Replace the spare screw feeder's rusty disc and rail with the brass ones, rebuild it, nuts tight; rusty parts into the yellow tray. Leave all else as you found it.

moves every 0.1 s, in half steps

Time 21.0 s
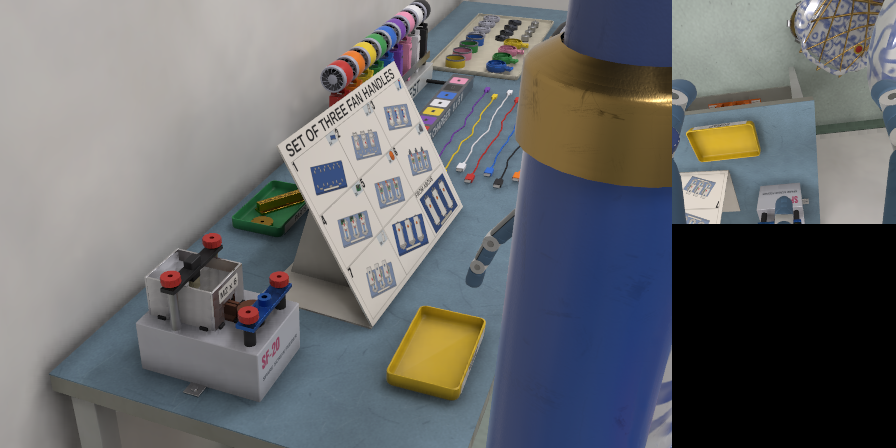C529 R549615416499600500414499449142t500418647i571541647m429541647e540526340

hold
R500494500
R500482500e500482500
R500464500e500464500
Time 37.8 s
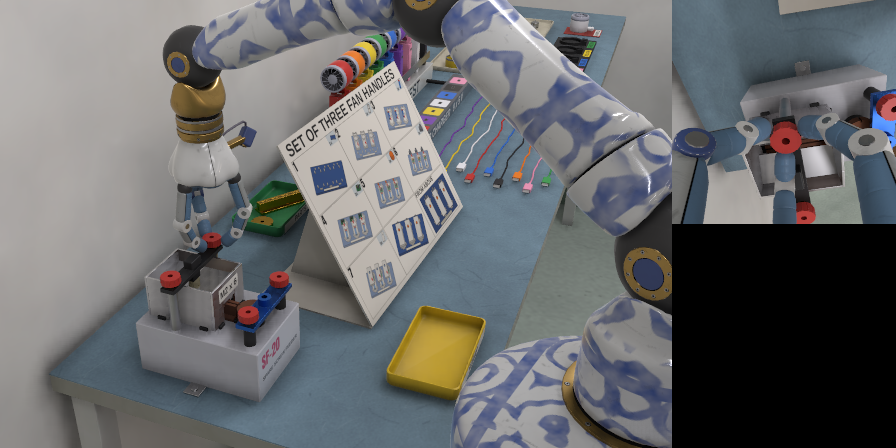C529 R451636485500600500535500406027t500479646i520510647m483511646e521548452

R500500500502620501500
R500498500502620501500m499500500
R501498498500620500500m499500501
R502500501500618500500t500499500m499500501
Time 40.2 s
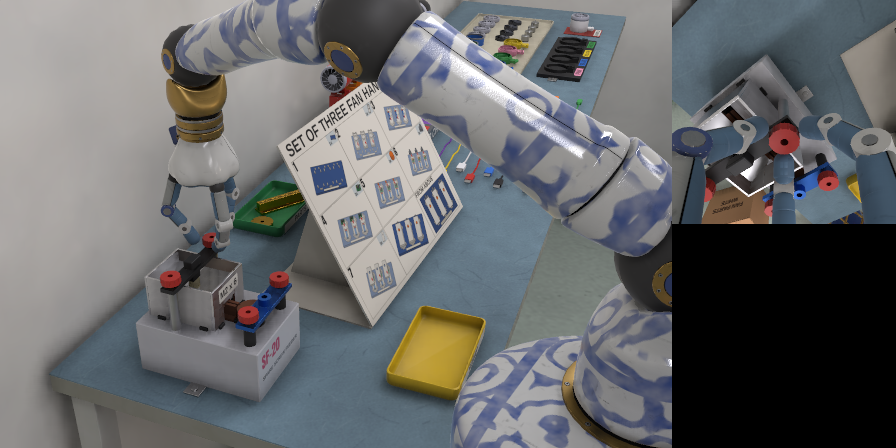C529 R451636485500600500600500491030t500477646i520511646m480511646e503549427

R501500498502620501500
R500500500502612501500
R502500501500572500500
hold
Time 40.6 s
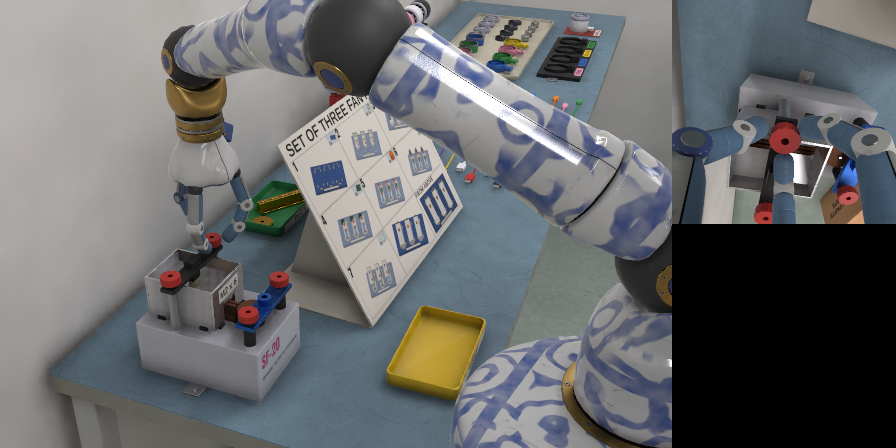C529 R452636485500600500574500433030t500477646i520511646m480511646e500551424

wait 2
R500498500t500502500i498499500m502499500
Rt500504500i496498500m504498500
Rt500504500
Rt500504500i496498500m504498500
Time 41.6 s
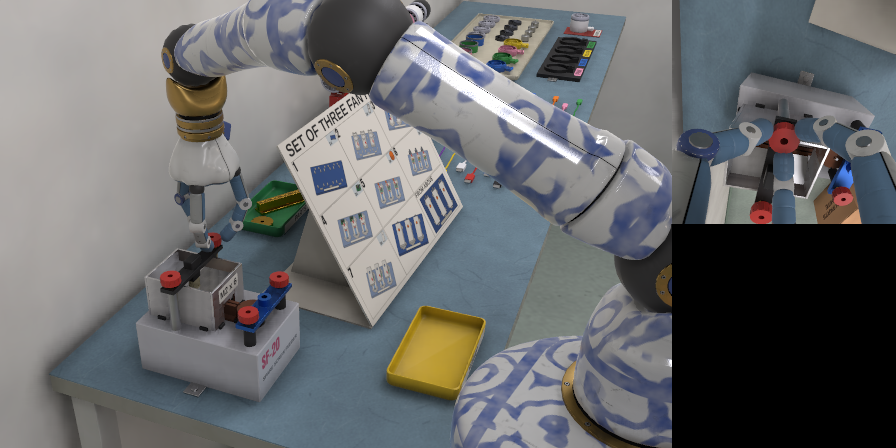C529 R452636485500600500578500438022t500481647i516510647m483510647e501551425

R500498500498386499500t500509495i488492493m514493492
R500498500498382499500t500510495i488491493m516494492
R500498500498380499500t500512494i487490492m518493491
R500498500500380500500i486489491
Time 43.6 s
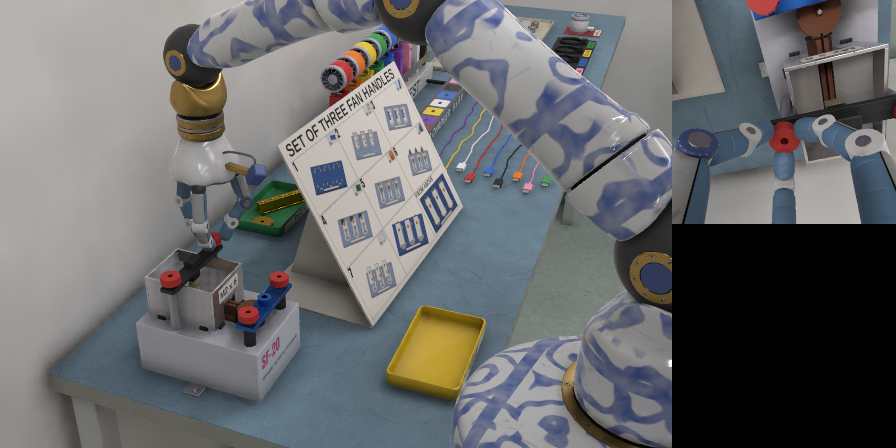C529 R452635485500600500414500449020t500482646i516508646m485509646e517546445

R500498500500380500500
R501498503498380499500
R501498503498380499500
R502500501500382500500
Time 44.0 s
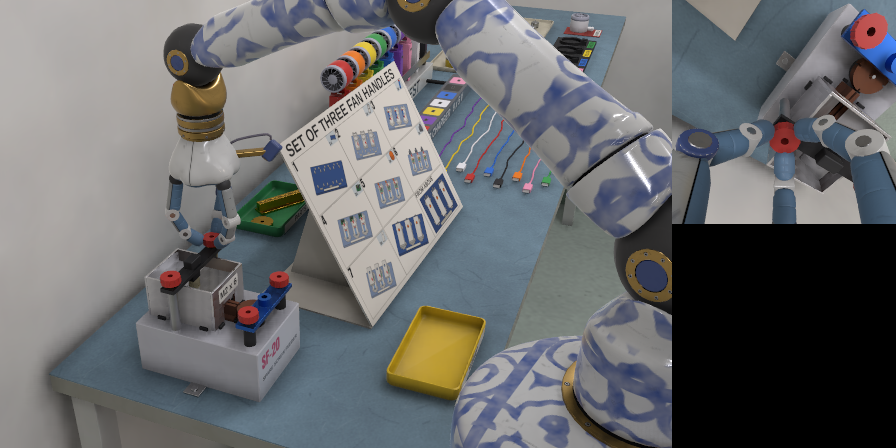C529 R452635485500600500482500402020t500482645i516509646m485509646e520547450

R502500501500382500500
R500498500500380500500
R499498502500380500500
R502498501500388500500
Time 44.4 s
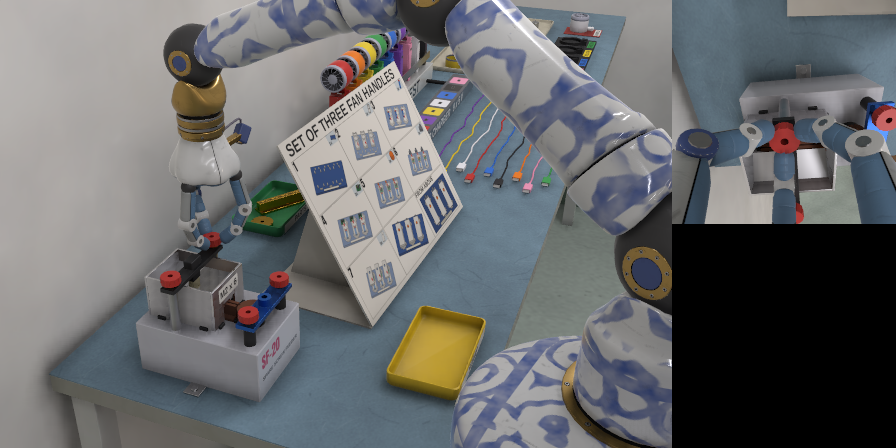C529 R452635485500600500563500422020t500483645i516509646m484509646e523549453

R502500501500428500500
R501500503500472500500
hold
hold
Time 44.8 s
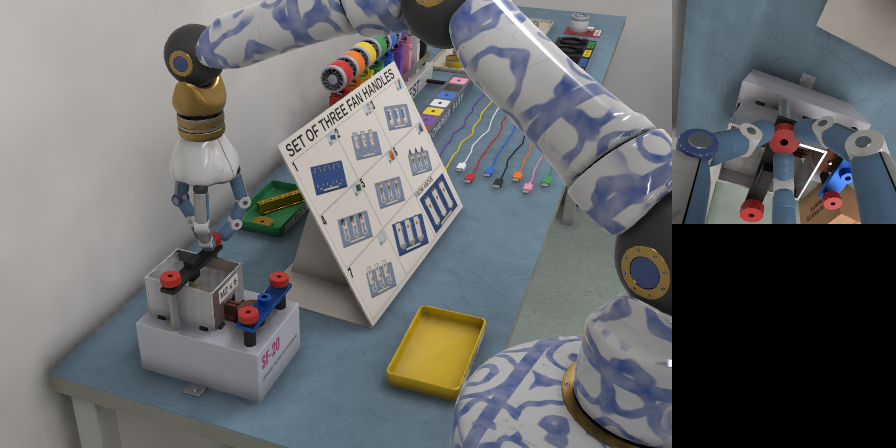C529 R452635485500600500584500446020t500482645i515509646m484509646e524550455

R500500500500500500500
hold
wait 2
R500500500500500500500
hold
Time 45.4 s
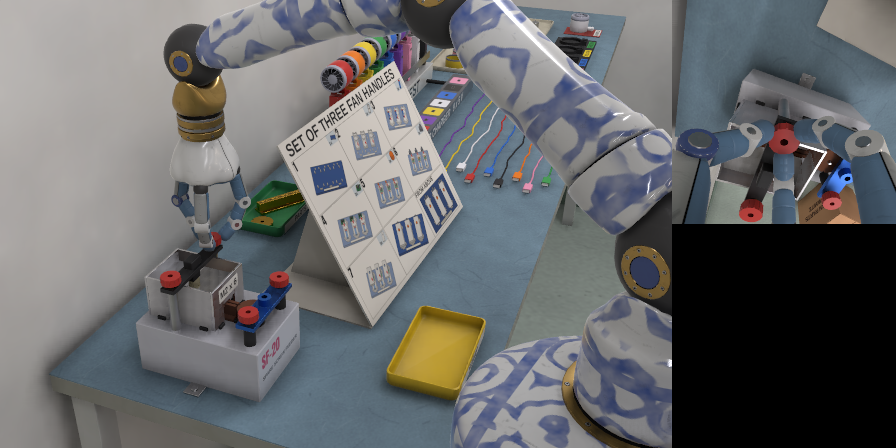C529 R452635485500600500585500447020t500482645i515509646m484509646e524550455

Rm518491490
hold
Rt500511495i486490492m517492491
R500500500500502500500t500505498i493495497m508496496
Rt500499500i499500500m500500501
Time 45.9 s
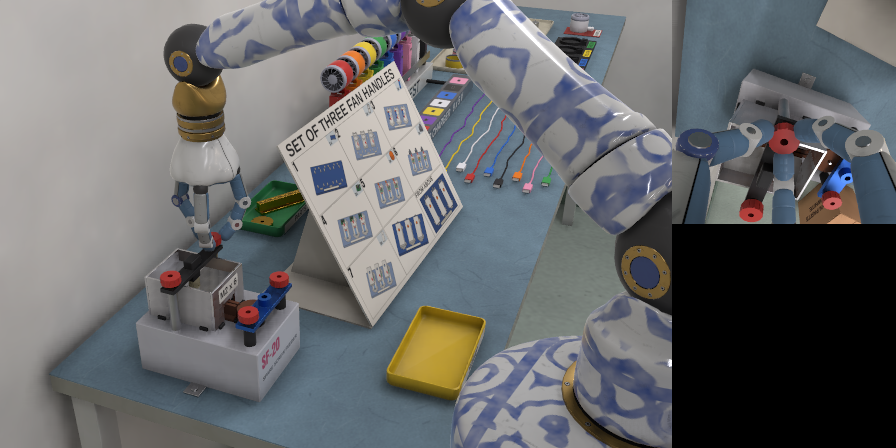C529 R452635485500600500585500447021t500482646i516509646m484509646e524550455

R499498502500502500500i501500500m499500500
R499500502500502500500t500499500i501501500m499501500
R500500500500532500500t500498499i502501499m499501499
R500500500500576500500m499501499
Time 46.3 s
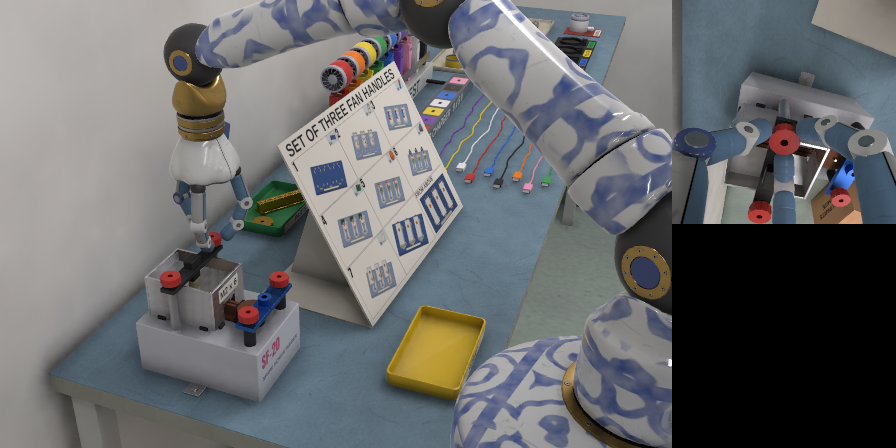C529 R452635485500600500575500434026t500480645i517510646m481511647e523550455

R500500500500606500500t500498500i502501500
R500500500502618501500i501500500
R501500498502620501500i501501501m499500501
R501498498500620500500t500499501i501501501
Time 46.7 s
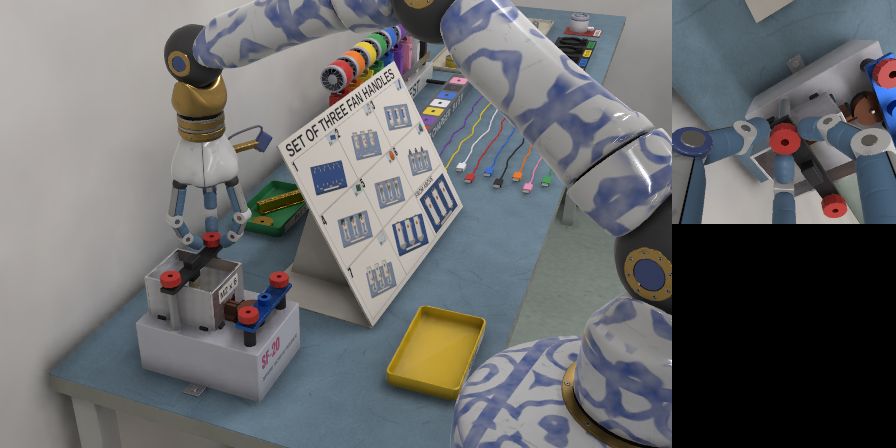C529 R452635485500600500501500400028t500478646i519511646m480511646e521547451

R500498500500618500500t500499501i502501501m499501501
R500500500500618500500t500498501m499501500
R502500501500620500500
R500500500500620500500
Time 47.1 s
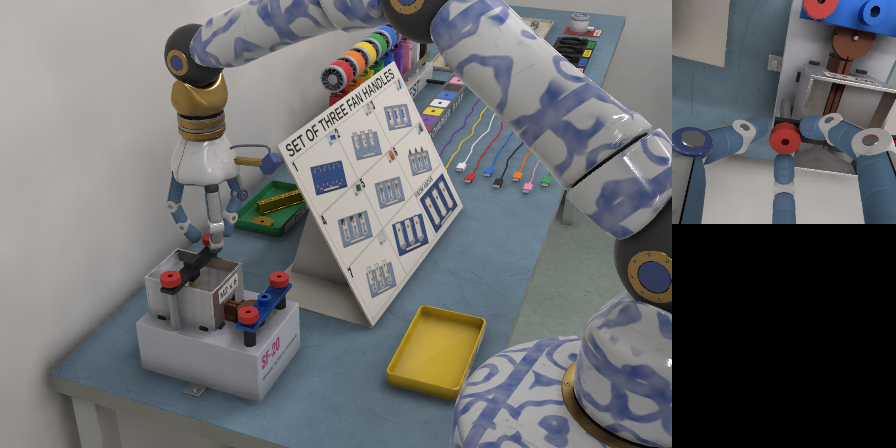C529 R452635485500600500433500426031t500477647i520512647m480512647e518546447

R500500500502620501500
R500500500502620501500
R500498500500618500500
R500498500500618500500
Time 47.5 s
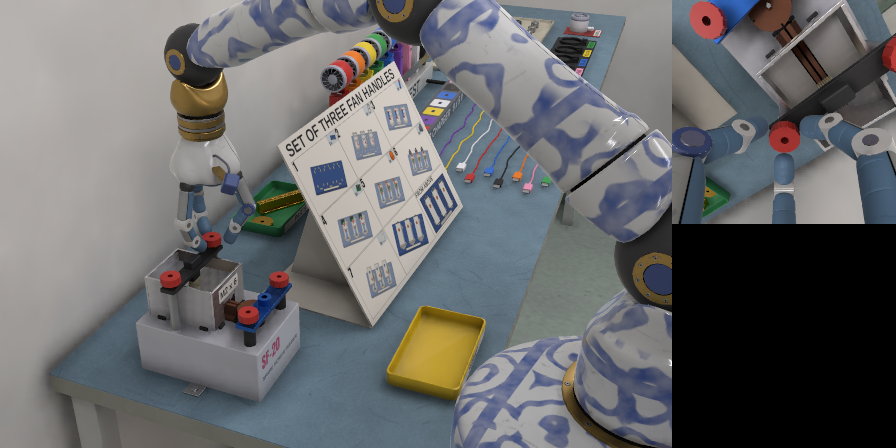C529 R452635485500600500401500513032t500476647i520512647m479512647e515545442

R500500500500620500500
R500500500502620501500
R500500500502620501500
R500500500500618500500
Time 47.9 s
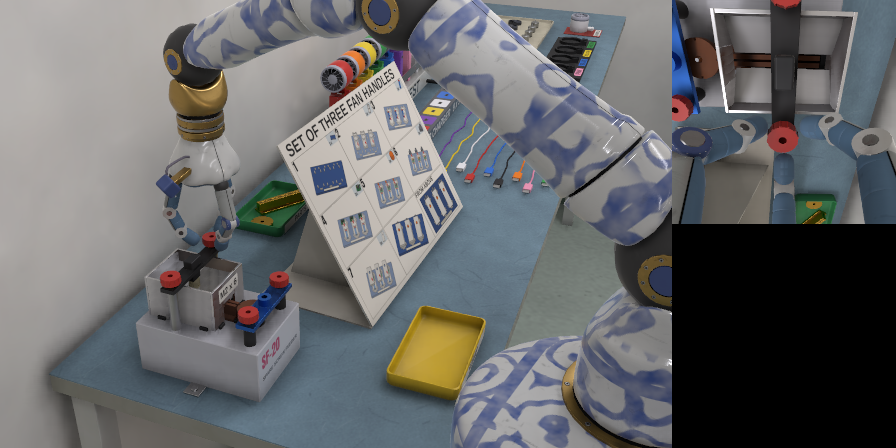C529 R452635485500600500446500584032t500476647i520512647m479512647e512545438

R501500498500618500500
R502500501502620501500
R500500500502620501500
R500500500502620501500
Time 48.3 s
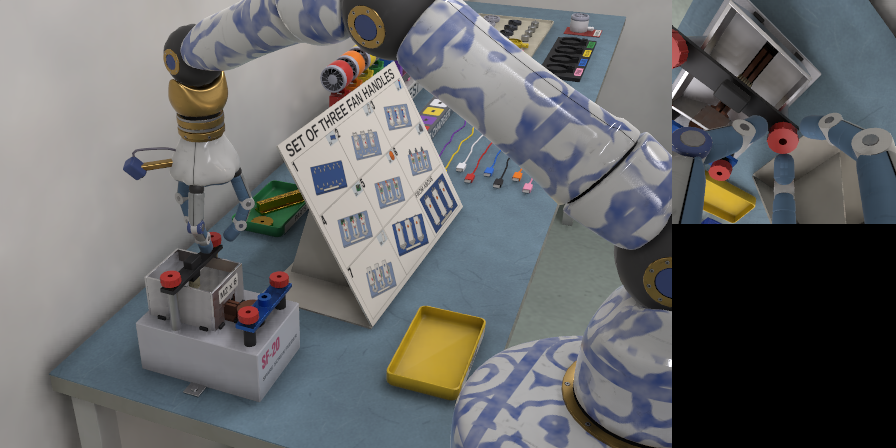C529 R452636485500600500528500596032t500476647i520512647m479512647e508546434

R500498500502618501500
R501498498502618501500
R501500498500620500500
R500502500500620500500
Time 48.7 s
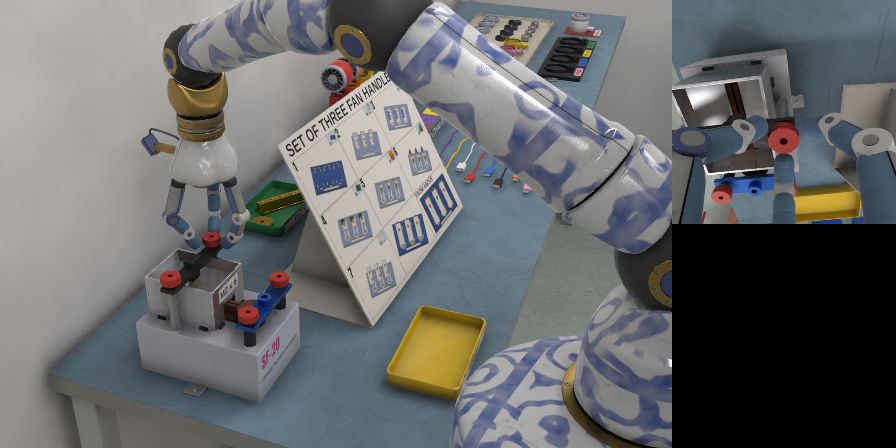C529 R452636485500600500591500541032t500476647i520512647m479512647e505547430

R499500502502620501500
R500498500502618501500
R503500499502618501500
R500500500502618501500
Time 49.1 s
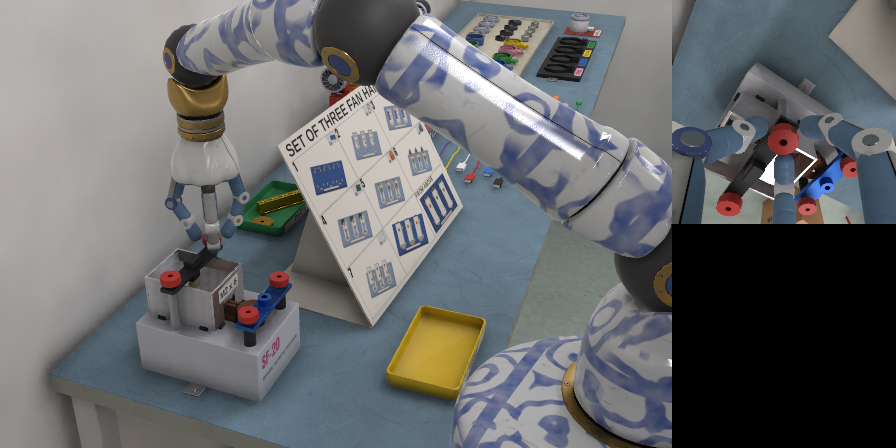C529 R452636485500600500591500458032t500476647i520512647m479512647e502550426

R500500500502590501500
R500500500500544500500
hold
hold
R500498500t500504500i497498500m503498500
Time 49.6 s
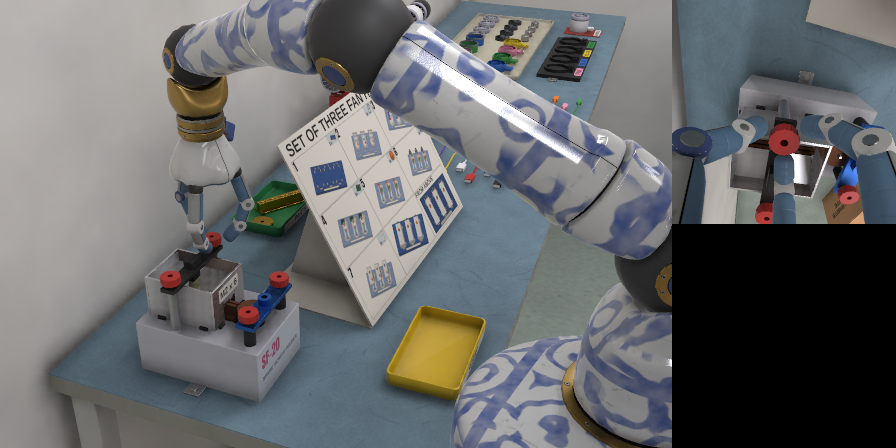C529 R452636485500600500575500433032t500476647i520512647m479512647e501551424

Rt500505500i495497500m505497500
Rt500505500
Rt500505500i495497500m505497500
Rt500501499i499499499m502499499
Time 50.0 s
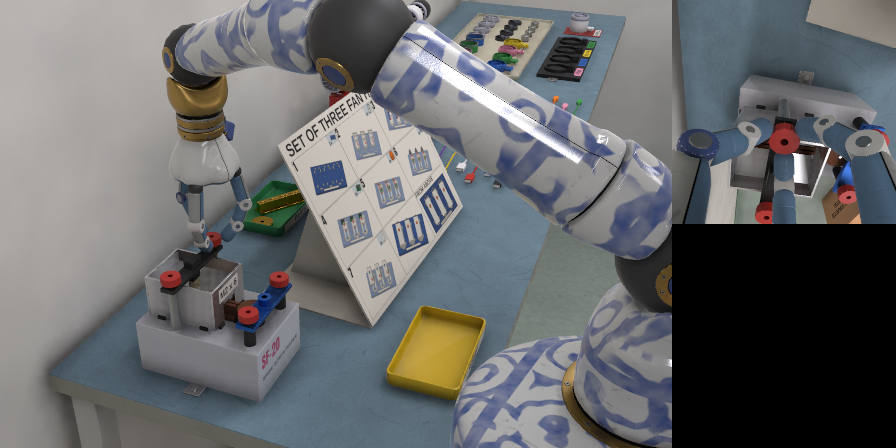C529 R452635485500600500575500434024t500481647i517510647m482510647e501551425

R500500500500492500500t500506497i492496496m508495496
R500500500500452500500t500511495i486492492m515491492
R500500500498410499500t500514493i481490489m519489489
R502498501498386499500i482489490
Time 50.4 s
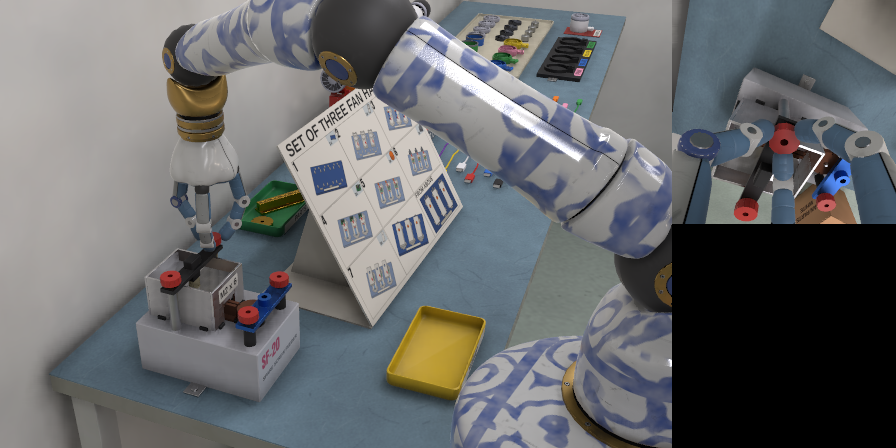C529 R452636485500600500592500461020t500482646i515510646m483508647e502550426

R502498501500382500500i483489490m519491490
R502498501500380500500i485488491m519492490
R500498500498380499500m520493490
R500498500498380499500
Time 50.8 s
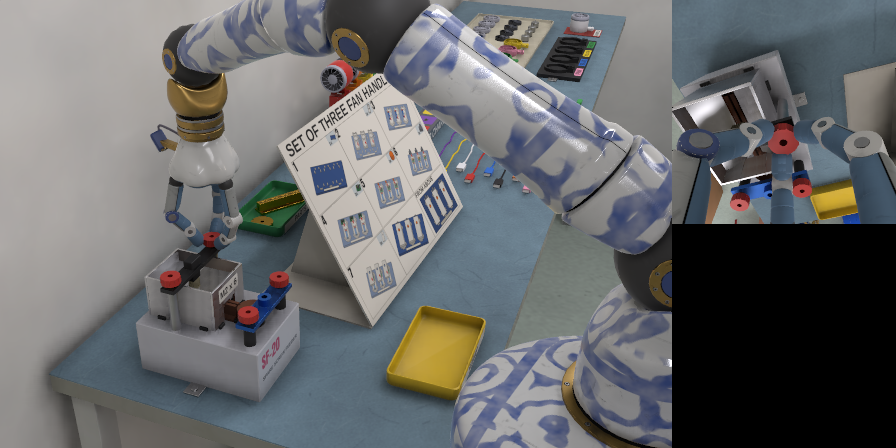C529 R452636485500600500590500544020t500482646i515509646m483508647e505548430

R502498501500380500500
R502498501500380500500
R502498501498380499500
R501498503498382499500
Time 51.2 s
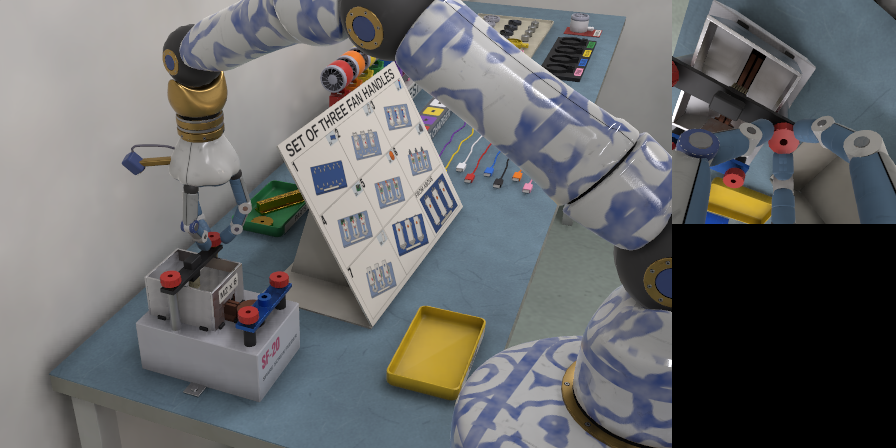C529 R452636485500600500525500597020t500482646i515509646m484508646e508546434

R501500503498382499500
R502500501498380499500
R501498503498380499500
R501500503498380499500
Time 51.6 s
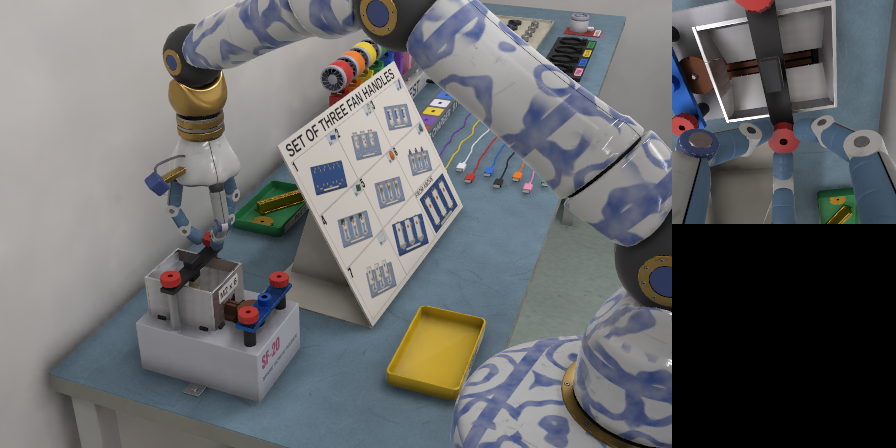C529 R452635485500600500443500582020t500482646i516508646m484508646e512545438

R501500503500380500500
R502500501500380500500
R502500501498382499500
R501500503498382499500
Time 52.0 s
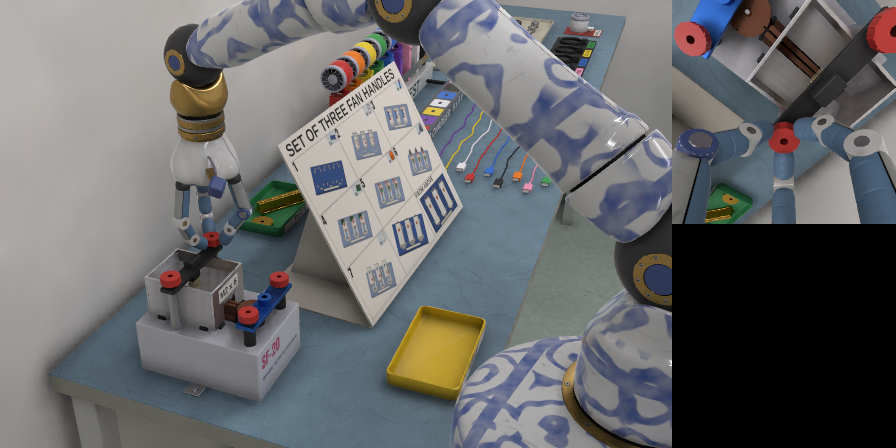C529 R452635485500600500401500511020t500482646i516508646m485509646e515545442

R501500503498380499500
R502500501500380500500
R500500500500380500500
R500500500500380500500
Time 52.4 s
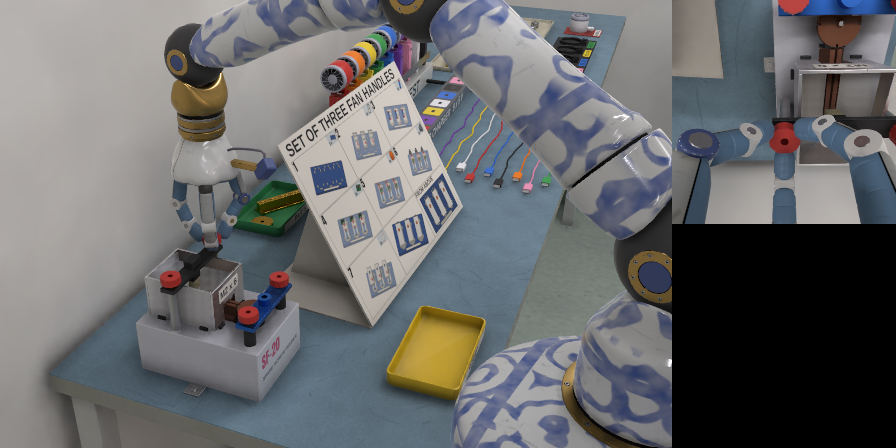C529 R452635485500600500427500432020t500482646i516508646m485509646e518546447

R499500502500380500500
R502500501500380500500
R502500501500382500500
R502500501499382497500t500513494i482489489m517491490
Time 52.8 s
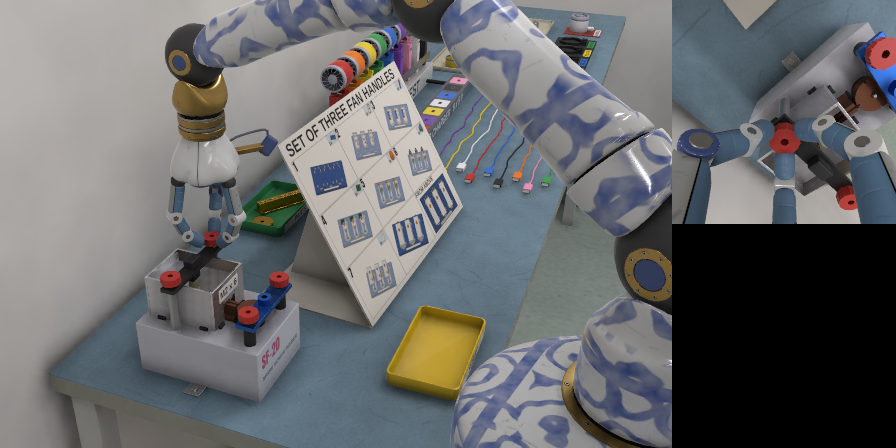C529 R452635485500600500493500400020t500483646i516509646m485509646e521547451

R500500500501380498500
R500500500500380500500
R502500501497388501500
R499500502498428499500
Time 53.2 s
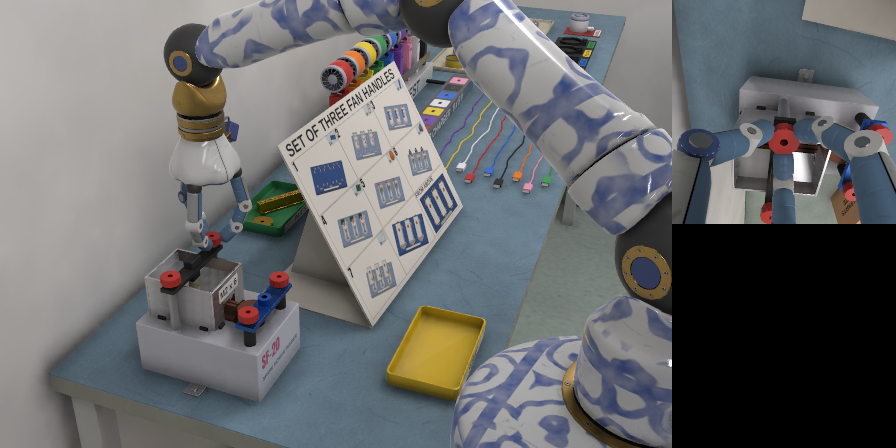C529 R452635485500600500577500436020t500482646i515509646m484509646e523550455

R500498500500472500500i484489490
hold
hold
Rt500509496i488491493m515494493
Rt500503499i496497498m505498498
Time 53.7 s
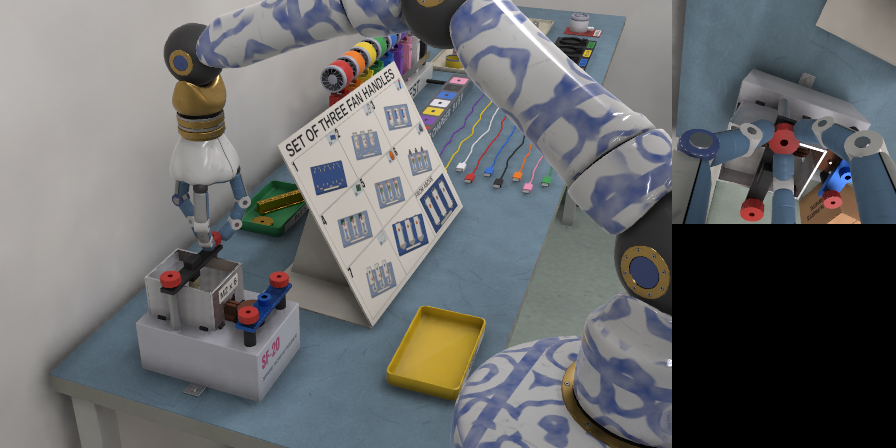C529 R452635485500600500584500446020t500482646i515509646m484509647e524550455

Rt500499500i501500500m499500500
R500500500500508500500t500499500i501501500m499501500
R500500500500548500500t500498500i501501500m499501500
R500500500500590500500t500498500i502501500m499501500
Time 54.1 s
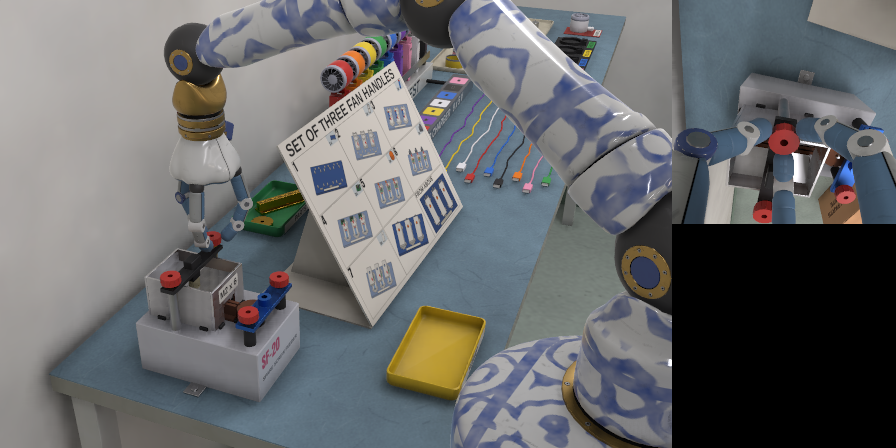C529 R452635485500600500570500429025t500480646i517510646m481510647e523550455

R500500500502614501500
R500500500502618501500
R500500500500620500500i501501500m499501500
R500498500500620500500t500499500
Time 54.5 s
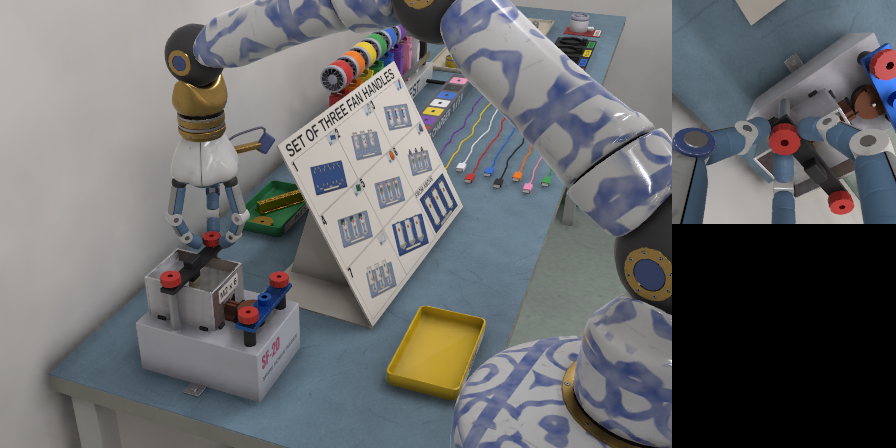C529 R452635485500600500493500400028t500479646i519511646m481511647e521547451

R500498500500620500500i501500500
R500498500500618500500t500499500i501500500
R500500500500618500500t500499500
R500500500501618498500
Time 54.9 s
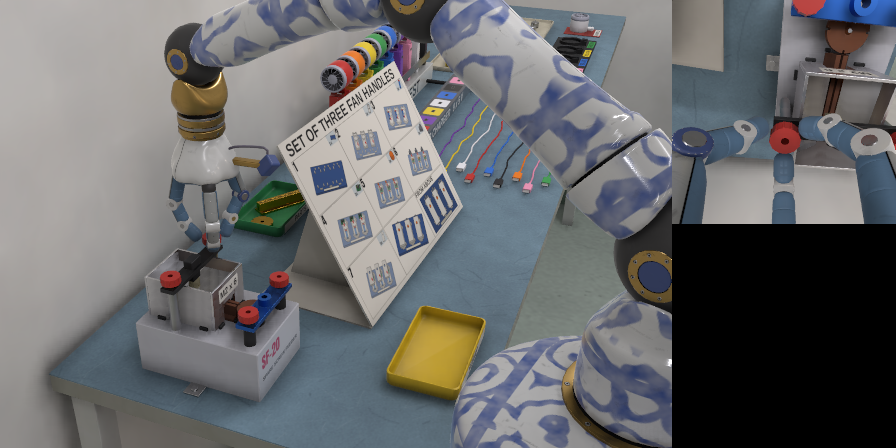C529 R452635485500600500420500440029t500477646i519511647m480511647e518546446

R500500500503620499500
R500498500502620501500
R502498501502620501500
R502500501500618500500
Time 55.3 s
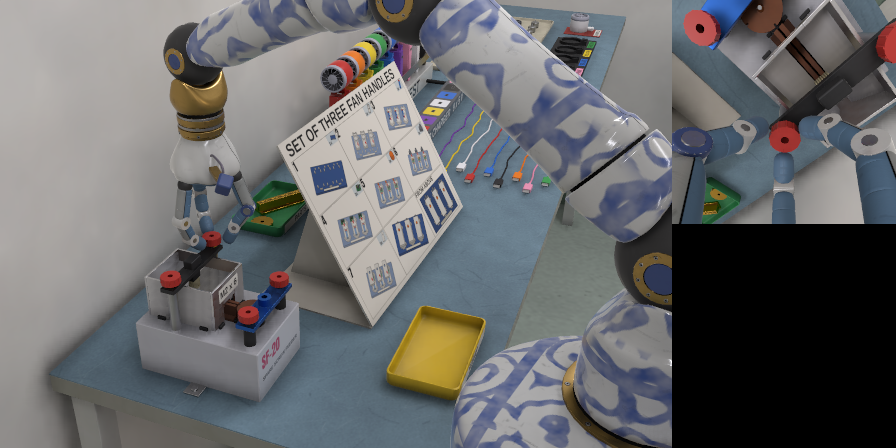C529 R452635485500600500402500522030t500477646i520511647m480511647e515545442

R500500500500618500500
R500500500502618501500
R500500500502620501500
R500500500502620501500
